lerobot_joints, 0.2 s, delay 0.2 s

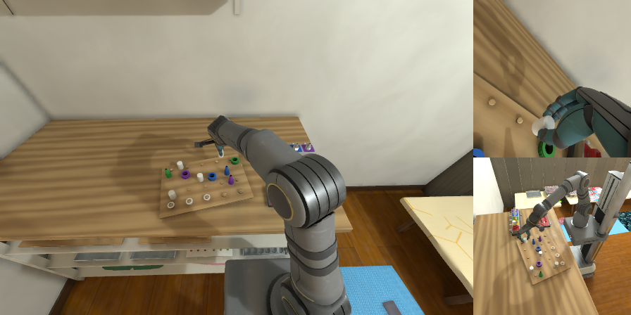R joints -28 19 -1 93 -25 35 42, 539 207 90, 1 0 -100, 100 4 1, 15, tips 12 24 104, 20 52 105, 6 51 105. Torso joints 450. Base. Camera 20 157 583, 70 -2 -72, -3 -100 0
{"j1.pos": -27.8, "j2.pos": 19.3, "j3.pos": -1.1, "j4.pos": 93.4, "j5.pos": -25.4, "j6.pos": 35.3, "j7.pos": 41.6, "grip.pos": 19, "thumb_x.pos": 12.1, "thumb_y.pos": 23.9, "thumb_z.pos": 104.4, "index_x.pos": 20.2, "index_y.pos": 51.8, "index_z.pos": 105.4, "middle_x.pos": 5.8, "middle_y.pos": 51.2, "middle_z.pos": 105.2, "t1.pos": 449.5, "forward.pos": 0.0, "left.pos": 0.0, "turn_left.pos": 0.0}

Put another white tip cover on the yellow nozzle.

{"j1.pos": -8.9, "j2.pos": 14.9, "j3.pos": 1.6, "j4.pos": 91.6, "j5.pos": -8.5, "j6.pos": 35.9, "j7.pos": 12.7, "grip.pos": 1, "thumb_x.pos": 14.6, "thumb_y.pos": 43.9, "thumb_z.pos": 97.4, "index_x.pos": 17.9, "index_y.pos": 40.8, "index_z.pos": 101.4, "middle_x.pos": 4.7, "middle_y.pos": 42.1, "middle_z.pos": 101.0, "t1.pos": 449.5, "forward.pos": 0.1, "left.pos": -0.1, "turn_left.pos": 0.0}
